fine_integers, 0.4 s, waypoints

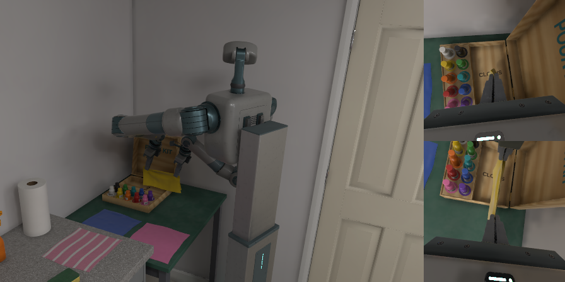R 507 -61 169, 37 -1 -93, 38 -91 16, 2. L 686 14 171, 38 0 -93, 38 -91 16, 2. Base. Camera -933 1221 1073, 64 -69 -34, -72 -69 6
50699,-6092,16907,29341,6330,5663,237,68634,1376,17065,29349,6365,5717,232,0,0,0

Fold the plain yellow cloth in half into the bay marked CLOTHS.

58653,-3201,16879,28968,6309,5407,312,76537,4217,17086,28997,6307,5506,323,-2,1,2
